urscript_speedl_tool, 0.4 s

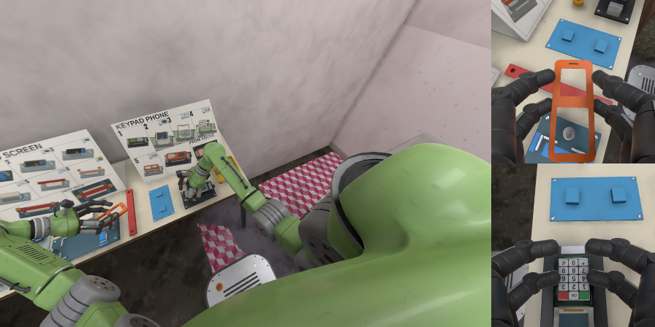R -263 658 312, -59 76 -29, -45 -1 89, 24, tips 18 -21 131, 18 20 131, -18 21 131, -18 -22 131. L -507 606 206, 48 72 50, 72 0 -69, 37, tips 18 27 147, 18 -27 147, -18 -29 147, -18 29 147. Base. Camera 716, 0 81 58, 100 0 0

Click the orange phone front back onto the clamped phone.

speedl(in_tool([0.004, 0.000, -0.001, 0.00, 0.00, 0.00]), a=5) # right
rq_move(163) # right
set_thumb([0.000, -0.025, 0.002]) # right
set_index([0.000, 0.026, 0.002]) # right
set_middle([0.000, 0.035, 0.001]) # right
set_ring([0.000, -0.035, 0.001]) # right
speedl(in_tool([0.000, 0.000, 0.000, 0.00, 0.00, 0.00]), a=5) # left
rq_move(179) # left
set_thumb([0.000, 0.000, 0.000]) # left
set_index([0.000, 0.000, 0.000]) # left
set_middle([0.000, 0.000, 0.000]) # left
set_ring([0.000, 0.000, 0.000]) # left
set_base([0.000, 0.000, 0.000])
